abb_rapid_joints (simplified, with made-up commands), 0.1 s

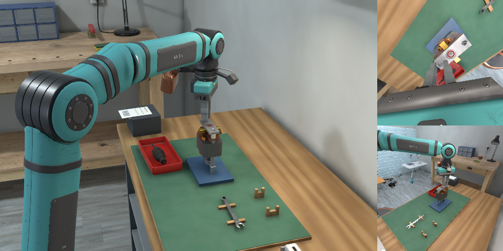R joints -44 8 87 0 84 -106, 555 472 190, 0 0 -100, -50 -87 0, 17. Camera 218 -686 728, 21 88 -43, 97 -24 -1
MoveAbsJ [-43.7,8.1,87.1,0.0,84.3,-106.3], v10, fine, tool0;
g_MoveTo 17.1;

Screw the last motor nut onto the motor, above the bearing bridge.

MoveAbsJ [-43.7,8.2,87.0,0.1,84.5,-130.4], v10, fine, tool0;
